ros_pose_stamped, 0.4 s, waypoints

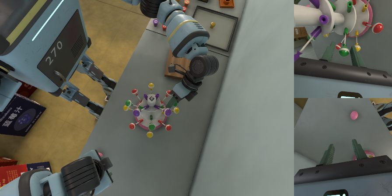R 409 -344 1008, -1 0 -100, -82 57 0, 50. L 557 -26 984, -22 -48 -85, 42 74 -53, 43. Base. Camera 532 -232 1609, -13 29 -95, 93 37 -1
right_pose: {position: {x: 0.4091, y: -0.3435, z: 1.0076}, orientation: {x: 0.465, y: -0.885, z: 0.000, w: 0.004}}
right_gripper: {position: 0.0504}
left_pose: {position: {x: 0.5567, y: -0.0262, z: 0.9841}, orientation: {x: -0.239, y: -0.931, z: 0.271, w: 0.048}}
left_gripper: {position: 0.0434}
base: {forward: 0.0000, left: 0.0000, turn_left: 0.000}

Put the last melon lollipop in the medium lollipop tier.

right_pose: {position: {x: 0.4095, y: -0.3439, z: 1.0077}, orientation: {x: 0.462, y: -0.887, z: -0.003, w: 0.005}}
left_pose: {position: {x: 0.5611, y: -0.0170, z: 0.9974}, orientation: {x: -0.242, y: -0.932, z: 0.268, w: 0.045}}
left_gripper: {position: 0.0473}
base: {forward: -0.0003, left: -0.0001, turn_left: 0.000}
